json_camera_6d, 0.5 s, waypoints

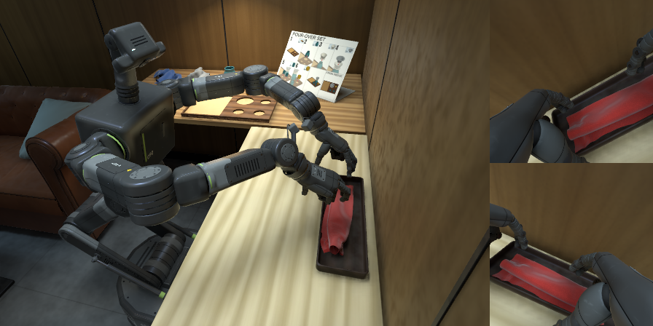R 219 86 851, 19 59 79, 96 8 -28, 88, tips 15 -5 125, 24 98 125, 6 98 125, -10 40 66, -22 39 60. L 277 23 968, 0 90 43, -96 -12 25, 88, tips 15 5 125, 24 -98 126, 6 -98 125, -10 -40 66, -22 -39 59. Base. Camera 696, -7 -81 -59
{"right": {"position": [0.219, 0.086, 0.851], "rotation": [0.226, -0.807, 0.546, 0.956, 0.077, -0.281], "gripper": 0.088, "thumb": [0.015, -0.005, 0.125], "index": [0.024, 0.098, 0.125], "middle": [0.006, 0.098, 0.125], "ring": [-0.010, 0.040, 0.066], "little": [-0.022, 0.039, 0.060]}, "left": {"position": [0.277, 0.023, 0.968], "rotation": [-0.273, 0.416, -0.867, -0.962, -0.120, 0.246], "gripper": 0.088, "thumb": [0.015, 0.005, 0.125], "index": [0.024, -0.098, 0.126], "middle": [0.006, -0.098, 0.125], "ring": [-0.010, -0.040, 0.066], "little": [-0.022, -0.039, 0.059]}, "base": [0.000, 0.000, 0.000]}

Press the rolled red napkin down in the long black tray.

{"right": {"position": [0.256, 0.116, 0.891], "rotation": [0.242, -0.829, 0.504, 0.963, 0.144, -0.226], "gripper": 0.088, "thumb": [0.015, -0.005, 0.125], "index": [0.024, 0.097, 0.125], "middle": [0.006, 0.098, 0.125], "ring": [-0.010, 0.040, 0.066], "little": [-0.021, 0.039, 0.059]}, "left": {"position": [0.295, 0.058, 0.986], "rotation": [-0.268, 0.416, -0.869, -0.963, -0.147, 0.226], "gripper": 0.088, "thumb": [0.015, 0.005, 0.125], "index": [0.024, -0.098, 0.126], "middle": [0.006, -0.098, 0.125], "ring": [-0.010, -0.040, 0.066], "little": [-0.021, -0.039, 0.059]}, "base": [0.000, 0.000, 0.000]}
